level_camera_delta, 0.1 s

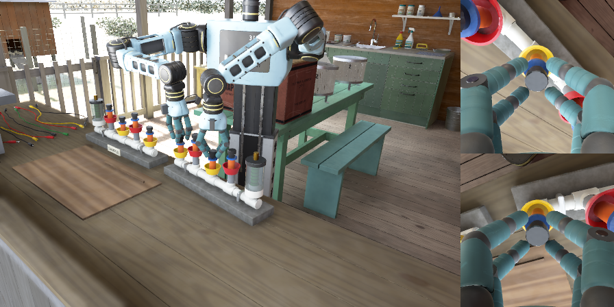R -162 437 1140, 7 100 6, 52 1 -85, 17, tips 19 -17 131, 19 17 131, -19 17 131, -19 -17 131. L -43 437 1015, 0 100 9, 100 0 -2, 18, tips 19 17 131, 19 -17 131, -19 -17 131, -19 17 131. Base. Camera 1465, 1 40 92, 100 -3 0

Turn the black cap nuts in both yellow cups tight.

R500500499500495500501t500500500i500500500m500500500r500500501 L500499500500496500501t500500500i500500501m500500500r500500500 B500500500
